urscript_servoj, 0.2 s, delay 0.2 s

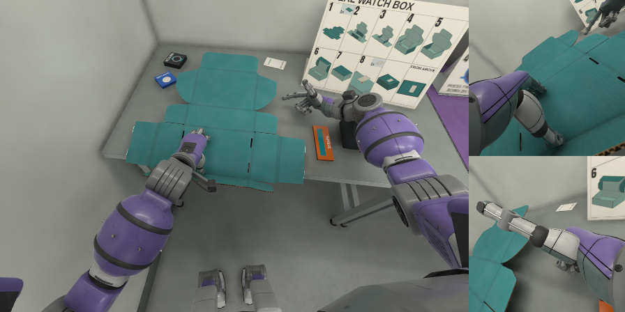R joints 38 33 -12 61 94 -56 -3, 541 -242 888, -1 84 -54, 99 -5 -11, 41, tips 123 19 41, 29 110 121, 5 40 64, -10 37 59. L joints 10 18 -31 119 -10 -56 29, 412 57 873, 28 -8 -96, -93 20 -29, 95, tips 16 4 123, 21 -104 125, 4 -107 125, -13 -107 121. Torso joints 511. Base. Head -6 60. Camera 102 -7 1389, 50 -5 -87, -10 -99 0
servoj([0.6555, 0.5802, -0.2098, 1.0585, 1.6454, -0.9705, -0.0581]) # right
rq_move(146) # right
set_thumb([0.123, 0.019, 0.041]) # right
set_index([0.029, 0.110, 0.121]) # right
set_middle([0.005, 0.040, 0.064]) # right
set_ring([-0.010, 0.037, 0.059]) # right
servoj([0.1686, 0.3129, -0.5453, 2.0728, -0.1753, -0.9727, 0.5114]) # left
rq_move(3) # left
set_thumb([0.016, 0.004, 0.123]) # left
set_index([0.021, -0.104, 0.125]) # left
set_middle([0.004, -0.107, 0.125]) # left
set_ring([-0.013, -0.107, 0.121]) # left
set_torso([0.511])
set_base([0.000, 0.000, 0.0000])
set_head([-0.1007, 1.0500])

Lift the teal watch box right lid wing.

servoj([0.6593, 0.5592, -0.2294, 1.0827, 1.6154, -0.9434, -0.0216]) # right
set_thumb([0.123, 0.019, 0.042]) # right
set_index([0.029, 0.111, 0.121]) # right
servoj([0.1643, 0.3112, -0.5458, 2.0626, -0.1834, -0.9584, 0.5146]) # left
rq_move(0) # left
set_thumb([0.016, 0.008, 0.123]) # left
set_index([0.021, -0.106, 0.125]) # left
set_middle([0.004, -0.105, 0.125]) # left
set_ring([-0.012, -0.107, 0.121]) # left
